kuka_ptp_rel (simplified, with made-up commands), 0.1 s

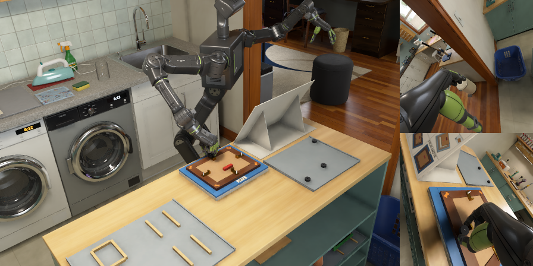R joints 71 141 -112 113 138 -32 -75, 108 -544 62, 0 0 -100, 99 14 0, 11, tips 17 30 124, 15 68 126, 6 45 63, -11 43 56, -22 42 51. L joints 75 56 -36 101 66 -101 29, 507 339 331, 0 0 -100, -100 0 0, 96, tips 15 12 123, 21 -106 124, 4 -106 125, -13 -107 122, -28 -104 102. Torso joints 464. Base. Camera 629 -1969 1061, -32 80 -50, 94 34 -6

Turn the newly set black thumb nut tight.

R: PTP_REL {A1 1.28, A2 -2.66, A3 1.06, A4 -3.55, A5 0.03, A6 -8.32, A7 -7.81}
R: GRIP(12.0)
L: PTP_REL {A1 0.12, A2 -0.04, A3 0.00, A4 -0.11, A5 0.02, A6 -0.07, A7 -0.06}
